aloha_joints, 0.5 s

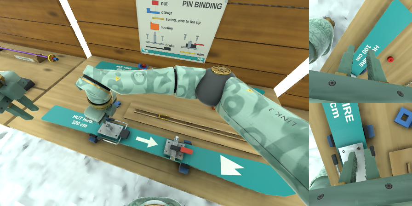R joints 92 -13 -91 78 -130 89 -6, 464 201 100, 9 26 -96, 95 -31 0, 16. L joints 90 85 -69 122 136 -122 -5, 432 404 189, 1 1 -100, 99 10 1, 24. Torso joints 314. Base. Head 0 49. Camera 221 1 503, 62 0 -78, 0 -100 0
[1.566, 1.482, -1.213, 2.129, 2.368, -2.130, -0.085, 0.22, 1.611, -0.230, -1.588, 1.364, -2.269, 1.546, -0.097, 0.14, 0.314, 0.000, 0.000, 0.000, 0.001, 0.850]

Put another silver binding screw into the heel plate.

[1.568, 1.484, -1.212, 2.130, 2.370, -2.132, -0.084, 0.22, 1.663, 0.152, -1.565, 1.748, -2.235, 1.642, -0.138, 0.18, 0.314, 0.000, 0.000, 0.000, 0.001, 0.850]
